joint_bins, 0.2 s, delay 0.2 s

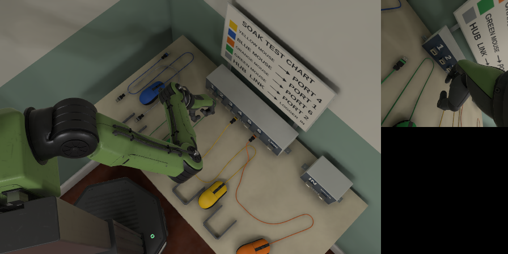R joints -19 39 91 -81 68, 250 -508 71, -40 -9 -91, 39 -92 -8, 13, tips 17 27 106, 18 67 108, 6 43 74, -10 40 66. Torso joints 890. Base. Camera -252 -358 1376, 34 -7 -94, -22 -98 -1

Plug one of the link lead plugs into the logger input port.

142 118 119 107 144 35 128 128 128 128 128 128 128 128 128 128 128 128 128 128 128 128
